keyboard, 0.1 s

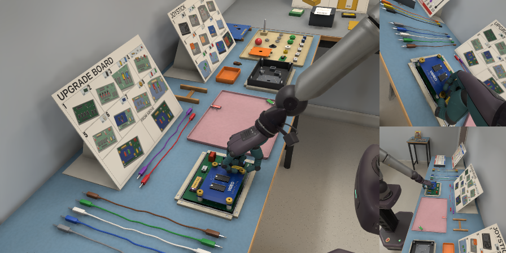R 121 663 728, 0 100 1, -100 0 -9, 11, tips 18 29 106, 17 65 108, 6 43 74, -10 40 66, -22 39 60. Base. Camera 693, -2 57 82, 100 3 0

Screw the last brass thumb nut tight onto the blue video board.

> d1 q3 x1
